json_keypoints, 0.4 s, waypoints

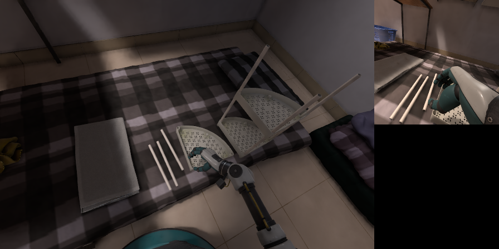R 498 -222 279, 15 51 -85, 95 18 27, 40, tips 15 19 124, 21 74 126, 4 74 125, -12 75 122, -28 77 109. Base. Head -17 32. Camera 314 -29 1018, 44 -25 -86, -26 -96 15
{"arm": {"points": [480.2, -283.0, 380.6, 469.9, -227.1, 270.7, 526.4, -216.5, 287.1], "thumb": [15.1, 19.1, 124.3], "index": [21.2, 73.9, 125.6], "middle": [4.1, 74.0, 125.1], "ring": [-12.5, 75.3, 121.8], "little": [-27.6, 76.8, 109.3]}, "base": [0.0, 0.0, 0.000], "head": [-0.301, 0.555]}

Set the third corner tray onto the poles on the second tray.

{"arm": {"points": [456.2, -289.6, 331.1, 464.8, -286.2, 207.7, 519.2, -269.5, 226.5], "thumb": [15.2, 18.8, 124.3], "index": [21.2, 74.1, 125.6], "middle": [4.0, 73.9, 125.1], "ring": [-12.5, 75.1, 121.8], "little": [-27.7, 76.5, 109.3]}}
